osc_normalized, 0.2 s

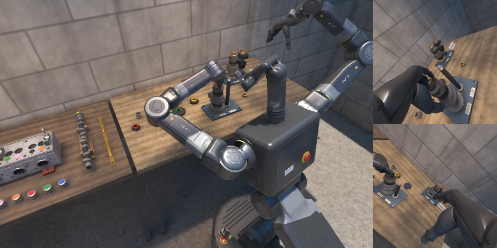R 368 -347 381, 0 0 -100, 100 0 0, 96, tips 15 -12 123, 21 106 124, 4 106 125, -13 107 122, -28 104 102. L 475 -89 198, 15 -18 -97, -62 74 -24, 47, tips 15 -7 124, 16 -95 125, 6 -43 74, -10 -41 66, -21 -40 59. Base. Camera -254 606 842, 62 -40 -67, -58 -82 -5

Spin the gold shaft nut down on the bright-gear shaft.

[-0.001, 0.007, 0.003, 0.000, 0.000, 0.000, -1.00, 0.000, 0.000, 0.000, 0.000, 0.000, 0.000, 0.000, 0.000, 0.000, 0.000, 0.000, 0.000, 0.000, 0.000, 0.000, -0.017, 0.095, 0.000, 0.000, 0.000, 0.000, 0.11, 0.000, 0.000, 0.000, 0.003, 0.019, 0.003, 0.000, 0.000, 0.000, 0.000, 0.000, 0.000, 0.000, 0.000, 0.000, 0.000, 0.000, 0.000]
